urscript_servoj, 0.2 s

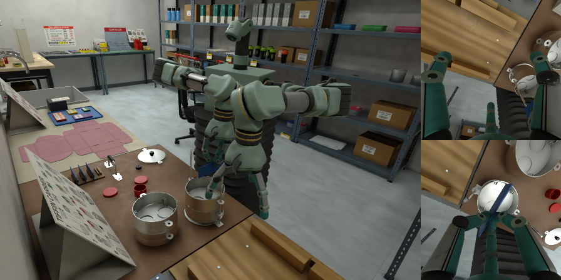R joints 106 -13 -94 78 -115 107 -18, 442 167 1077, 13 -4 -99, -26 -96 0, 0, tips 0 -9 146, 6 5 146, -5 4 146. L joints 110 43 -103 73 -115 116 -61, 574 337 1109, 0 0 -100, 62 -79 0, 142, tips 0 81 147, 70 -41 147, -71 -41 147. Torso joints 404. Base. Camera 1037 555 1499, -74 -51 -43, -58 81 4
servoj([1.8564, -0.2267, -1.6412, 1.3627, -2.0011, 1.8629, -0.3195]) # right
rq_move(255) # right
set_thumb([0.000, -0.009, 0.146]) # right
set_index([0.006, 0.005, 0.146]) # right
set_middle([-0.005, 0.004, 0.146]) # right
servoj([1.9200, 0.7475, -1.8060, 1.2806, -2.0078, 2.0213, -1.0652]) # left
rq_move(0) # left
set_thumb([0.000, 0.081, 0.147]) # left
set_index([0.070, -0.041, 0.147]) # left
set_middle([-0.071, -0.041, 0.147]) # left
set_torso([0.404])
set_base([0.000, 0.000, 0.0000])

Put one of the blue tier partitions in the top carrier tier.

servoj([1.7420, -0.2295, -1.7023, 1.4028, -2.0689, 1.7745, -0.2315]) # right
rq_move(245) # right
set_thumb([0.000, 0.006, 0.138]) # right
set_index([-0.012, -0.007, 0.133]) # right
set_middle([0.011, -0.007, 0.134]) # right
servoj([1.9207, 0.7503, -1.8058, 1.2831, -2.0077, 2.0213, -1.0652]) # left
set_base([0.000, 0.000, -0.0002])
